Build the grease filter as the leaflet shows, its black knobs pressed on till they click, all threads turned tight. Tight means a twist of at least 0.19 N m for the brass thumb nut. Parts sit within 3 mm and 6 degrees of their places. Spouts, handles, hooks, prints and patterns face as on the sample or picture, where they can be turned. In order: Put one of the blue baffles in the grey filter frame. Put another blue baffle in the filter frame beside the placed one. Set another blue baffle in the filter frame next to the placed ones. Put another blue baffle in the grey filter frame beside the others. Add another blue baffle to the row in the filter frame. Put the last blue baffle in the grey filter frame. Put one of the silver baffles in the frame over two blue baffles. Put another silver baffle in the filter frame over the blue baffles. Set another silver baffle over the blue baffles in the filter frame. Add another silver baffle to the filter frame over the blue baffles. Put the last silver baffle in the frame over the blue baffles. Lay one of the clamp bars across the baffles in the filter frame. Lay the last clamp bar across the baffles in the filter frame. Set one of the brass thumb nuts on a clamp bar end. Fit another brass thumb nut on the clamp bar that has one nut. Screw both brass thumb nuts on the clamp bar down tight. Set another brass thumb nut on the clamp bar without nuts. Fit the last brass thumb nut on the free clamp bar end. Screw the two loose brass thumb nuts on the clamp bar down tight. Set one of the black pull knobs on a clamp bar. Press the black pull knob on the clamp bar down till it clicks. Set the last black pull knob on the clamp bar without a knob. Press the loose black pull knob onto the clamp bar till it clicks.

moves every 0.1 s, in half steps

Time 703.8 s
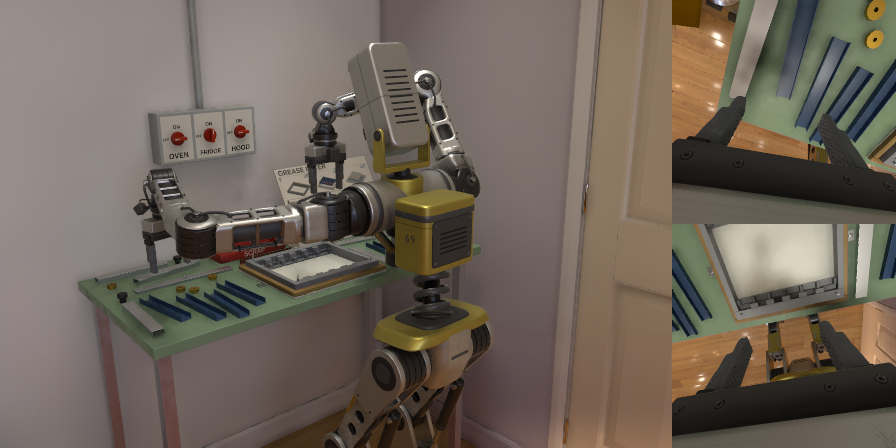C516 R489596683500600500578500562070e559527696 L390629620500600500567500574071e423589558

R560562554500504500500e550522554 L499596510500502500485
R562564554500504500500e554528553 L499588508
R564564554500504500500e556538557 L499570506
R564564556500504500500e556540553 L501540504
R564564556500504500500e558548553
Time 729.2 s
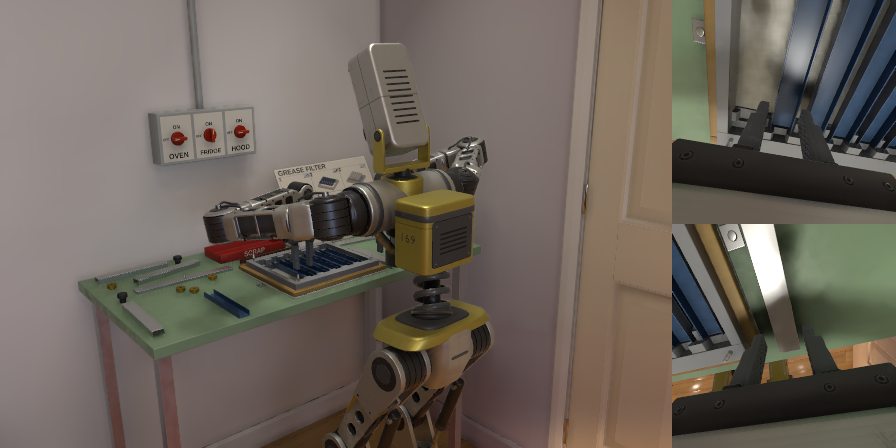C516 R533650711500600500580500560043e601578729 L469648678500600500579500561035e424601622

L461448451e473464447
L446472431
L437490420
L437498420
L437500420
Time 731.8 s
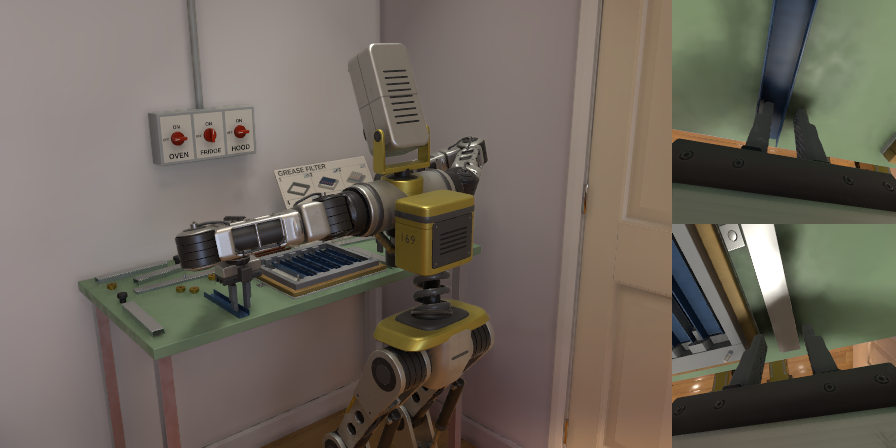C516 R533649711500600500580500560043e601578729 L431660629500600500579500562025e423595558

hold
hold
hold
L500484500
L500458500
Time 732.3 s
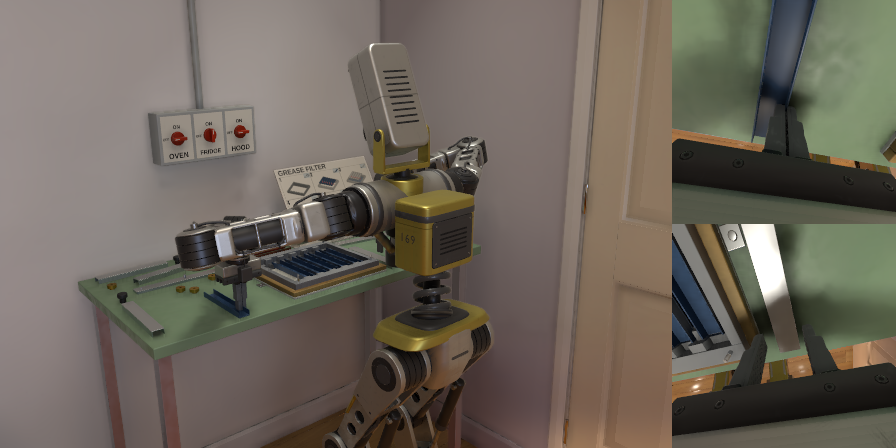C516 R533649711500600500580500560043e601578729 L431660629500600500579500562001e424595557

L505432509
L517418524e487484524
L532428546502500502500
L548458568503500504500
L560484583503500504500
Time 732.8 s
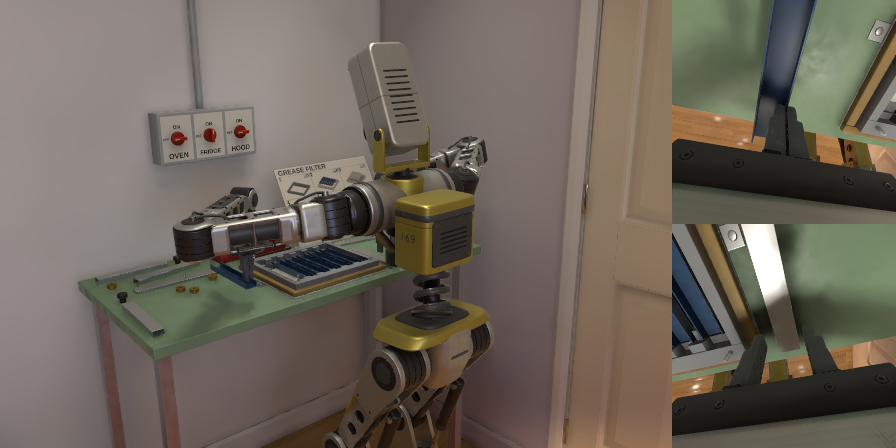C516 R533649711500600500580500560043e600578729 L437643638499600501579500562001e419593567

L562496588505500503500
L562500588
L562500588504500501500e498508617
L562504588505502503500e505504612
L560510587506502503500e514508605
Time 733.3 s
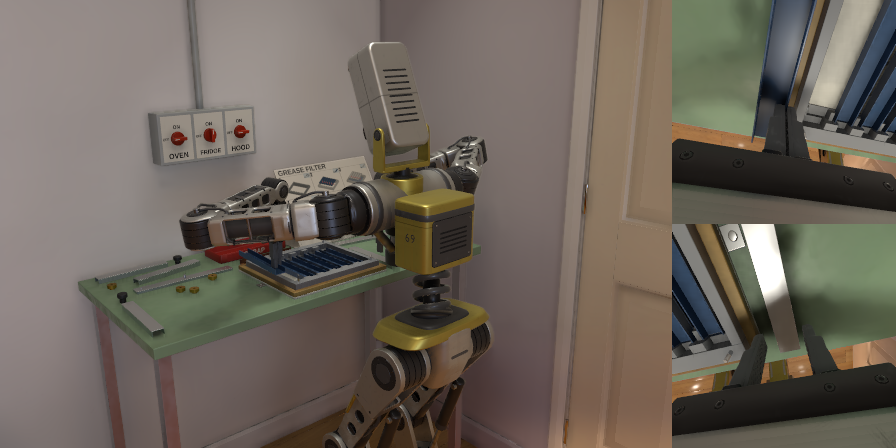C516 R533649711500600500580500560043e600578729 L452642659497600503579500562001e417596599

L555518577e521510594
L545524563504500501500
L530520542
L515510518
L503502504
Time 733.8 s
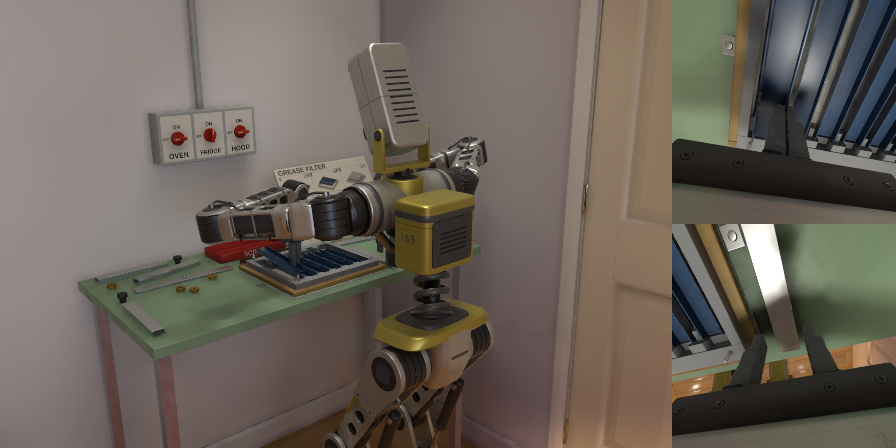C516 R533649711500600500580500560043e600578729 L464647675495600506579500561001e421599616

hold
hold
R500520500 L500508500
R500540500 L500518500500500502500
R500546500 L500524500
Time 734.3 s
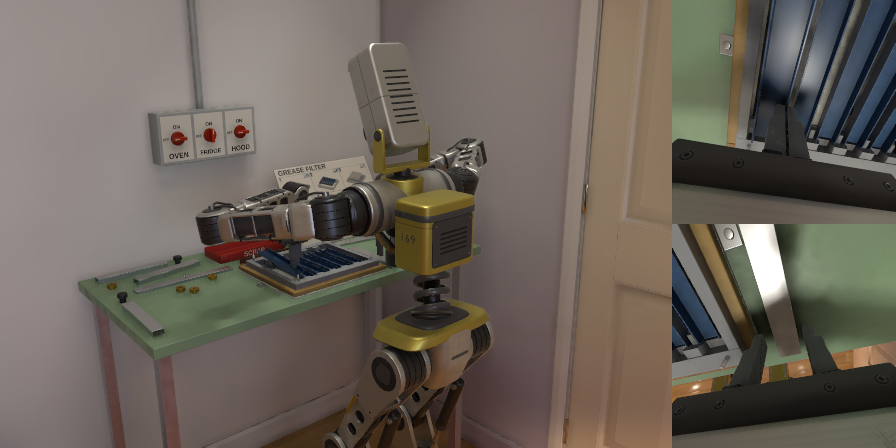C516 R533654711500600500580500560043e600580730 L463649675495600507579500561001e421600615

R500540500 L500524498
R500530500 L503518495
R500520500 L503512494500500498500
L503510495495500497500
L502512498491500493500
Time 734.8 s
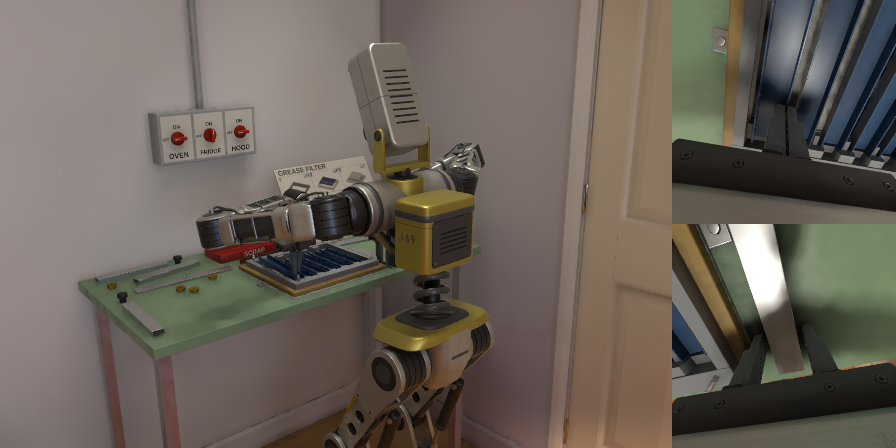C516 R533661711500600500580500560043e598582731 L464654674496600505579500561001e421602615

R502500500 L502520500491500493500
L500524500493500495500
L500516500495500497500
hold
hold
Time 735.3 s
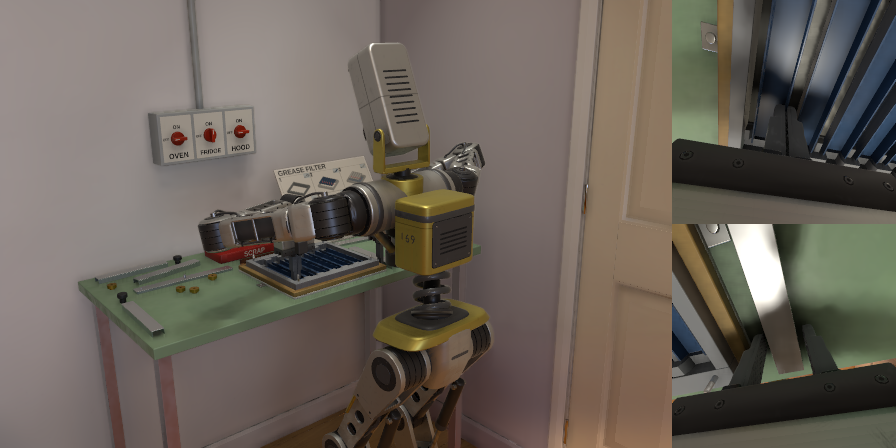C516 R533661711500600500580500560043e598582731 L464658675500600500579500561001e422605616

hold
R500500500500500500460 L498500500500500500510
R500500500500500500460 L498500500500500500507
R500500500500500500460 L500500500
hold
R500486500 L500490500
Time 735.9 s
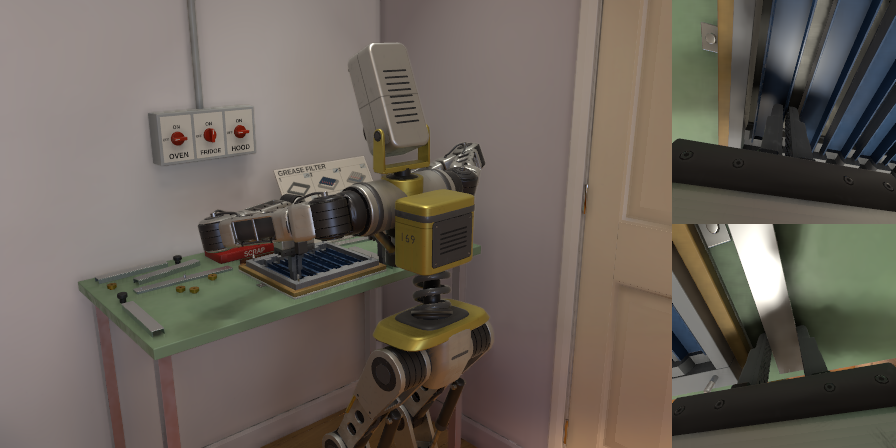C516 R533661711500600500580500560031e598582731 L464658675500600500579500561005e422605616

R500460500e507478495 L500468500
R492434497e503466495 L493446495
R481416493502498502500e489462495 L482430484
R457426482e460460503 L461436467500500500540
R429456471505500503500 L438460448500500500540
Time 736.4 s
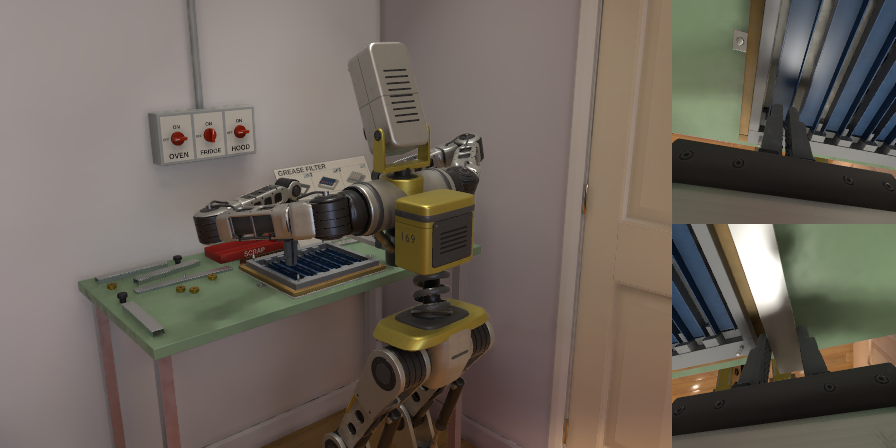C516 R529645710499600501580500560031e596574730 L460644671500600500579500561017e420598612

R408482464505500503500 L423484436500500500538
R404496461505498503500 L418498432
R404504461505498505500 L420500432500502500500
R406510462505498505500e392492490 L420500432
R415516465505498505500 L420500432
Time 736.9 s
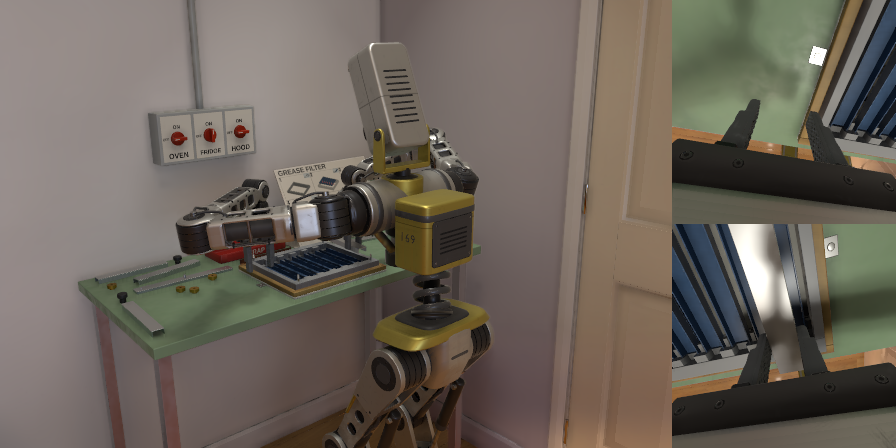C516 R506643700497600505579500561031e567570731 L441642655500600501579499561055e416596585

R429522471 L418500432
R453520482503500504500 L418500432
R479510493 L420500432
L420500432498502500500
L420500432
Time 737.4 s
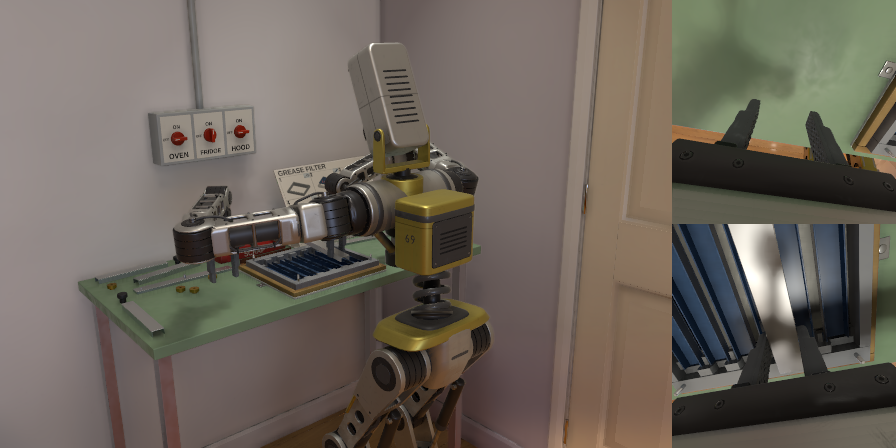C516 R493647695495600507579500561031e555572729 L420642637500600500579499561055e421593563

L418500432
L418500432500500502500
L420500432
L420500432
L420508432500502500500
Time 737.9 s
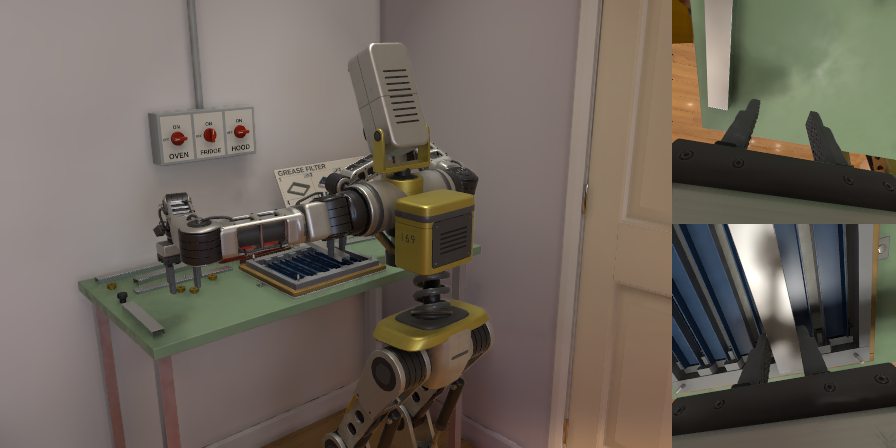C516 R493647695495600507579500561031e555572729 L396642617500600500580500560055e426591552

L422518434
L432528443
L443532453
L463528469
L484514486
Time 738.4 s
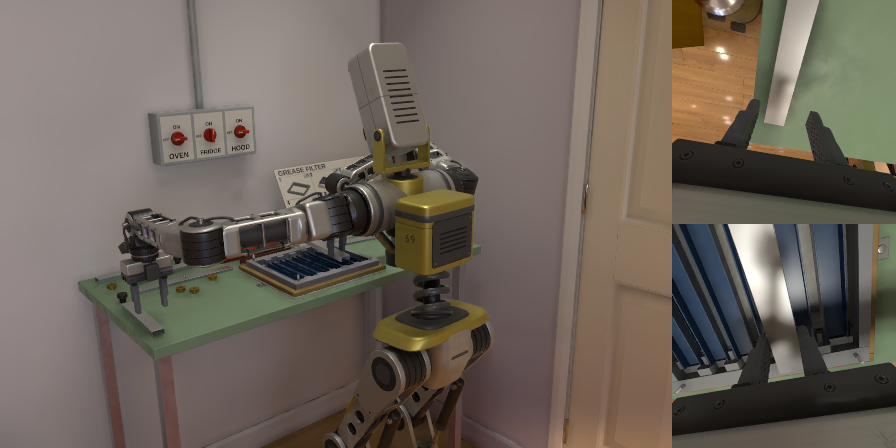C516 R493647695495600507579500561031e555572729 L380648604501600500580499559055e428591549

hold
hold
hold
hold
R500508500 L500520500
